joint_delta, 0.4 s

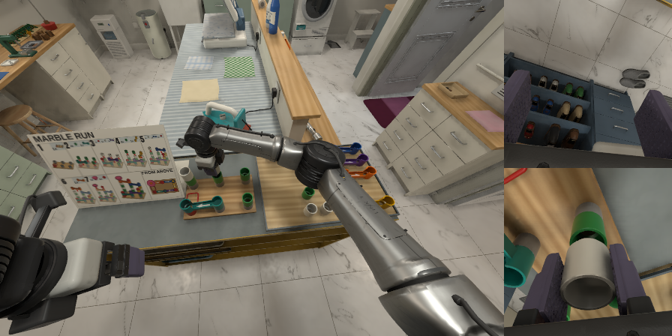R joints 76 9 -77 73 73 -96 -1, 585 10 141, 0 0 -100, 89 -46 0, 39. L joints 107 55 -79 142 116 -98 89, 300 205 339, 0 0 -100, 0 -100 0, 94. Torso joints 401. Base. Head -18 57. Camera 226 -21 656, 51 -17 -84, -31 -95 0

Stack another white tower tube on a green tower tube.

R495503499503496504500490 B500500500
